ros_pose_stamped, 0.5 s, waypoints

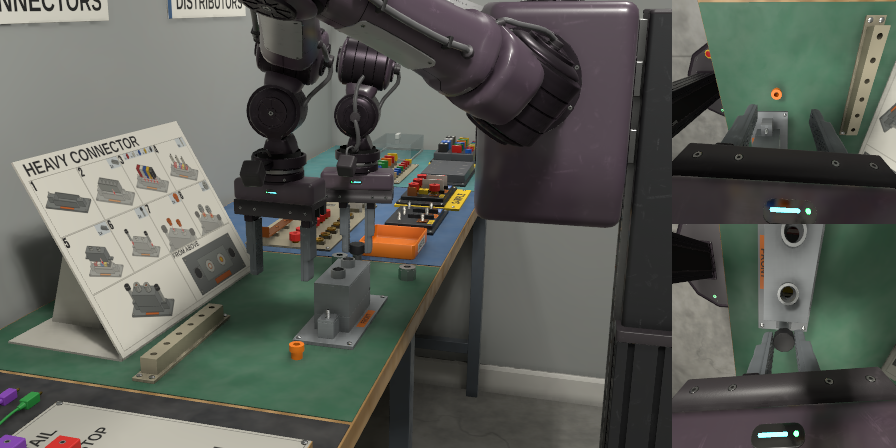R 334 -74 98, 0 0 -100, 99 16 0, 24. L 372 166 132, 0 0 -100, 100 -9 0, 63. Base. Camera 11 1108 464, 28 -92 -26, -96 -29 0
right_pose: {position: {x: 0.3344, y: -0.0741, z: 0.0983}, orientation: {x: 0.646, y: 0.763, z: 0.001, w: 0.000}}
right_gripper: {position: 0.0244}
left_pose: {position: {x: 0.3719, y: 0.1657, z: 0.1320}, orientation: {x: -0.740, y: -0.673, z: 0.001, w: 0.001}}
left_gripper: {position: 0.0629}
base: {forward: 0.0000, left: 0.0000, turn_left: 0.000}

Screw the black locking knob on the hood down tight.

right_pose: {position: {x: 0.3343, y: -0.0744, z: 0.0977}, orientation: {x: 0.949, y: 0.315, z: 0.000, w: 0.000}}
right_gripper: {position: 0.0004}
left_pose: {position: {x: 0.3719, y: 0.1657, z: 0.1318}, orientation: {x: -0.740, y: -0.673, z: 0.001, w: 0.001}}
